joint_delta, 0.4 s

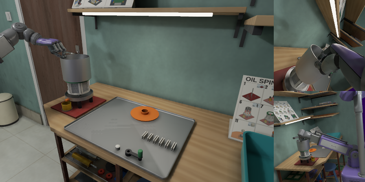R joints -16 116 63 -56 -85 56, 645 -5 289, 26 -35 -90, 55 -71 44, 0, tips 20 45 120, 22 59 121, 5 55 119, -8 32 78, -18 33 70. Torso joints 483. Base. Camera 138 -869 484, 76 52 -39, 58 -81 3

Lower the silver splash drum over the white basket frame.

R499454480492526539500t503529481i498482493m500487492r500500499l500500500 B500500500
